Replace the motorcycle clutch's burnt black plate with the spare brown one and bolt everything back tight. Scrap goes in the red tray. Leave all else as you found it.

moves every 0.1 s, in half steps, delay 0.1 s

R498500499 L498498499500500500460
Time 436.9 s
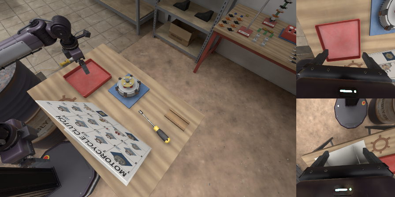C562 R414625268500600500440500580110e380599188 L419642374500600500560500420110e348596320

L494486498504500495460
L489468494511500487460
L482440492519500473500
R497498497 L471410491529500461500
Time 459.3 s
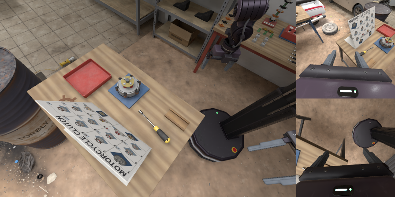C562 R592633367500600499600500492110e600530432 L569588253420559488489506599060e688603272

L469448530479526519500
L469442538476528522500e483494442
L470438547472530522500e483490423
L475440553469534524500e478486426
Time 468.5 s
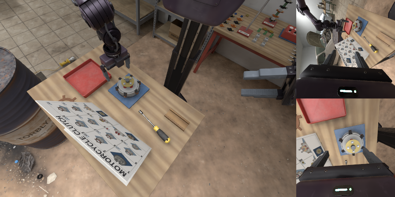C562 R470633355500600500573500569110e426530405 L566571299417548528545588484060e667508343

R526496471500500500460 L499498496
R548492448500500500460
R564490430500502500500
R573488423500502500460e542502394
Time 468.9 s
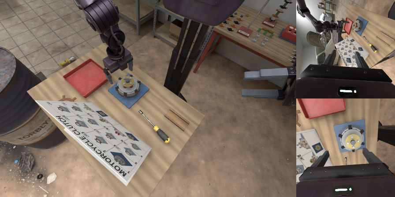C562 R477631346500600500573500568095e430531390 L565571298417548528545588484060e667509343

R576488421500502500472e549500398
R575488423e558504405
R573488423e564502411
R571488422498502499500
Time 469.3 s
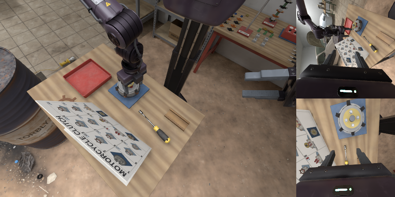C562 R494629328500600501574500567059e443531368 L566571298417548528545588485060e667508343

R571488424
R567492427 L499498504
R560504437500502500500
R541524458
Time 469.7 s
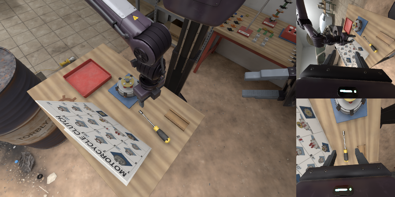C562 R507628313500600500575500567060e454532357 L566571298417548528545588484060e667509343

R519538481
R503528497
hold
hold
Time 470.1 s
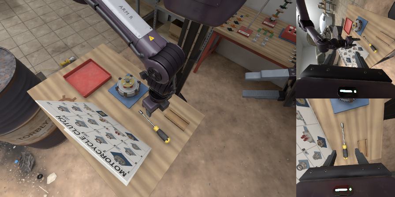C562 R513634307500600501575500566060e462536352 L566571298417548528545588485060e667509343

R499500504
hold
hold
hold
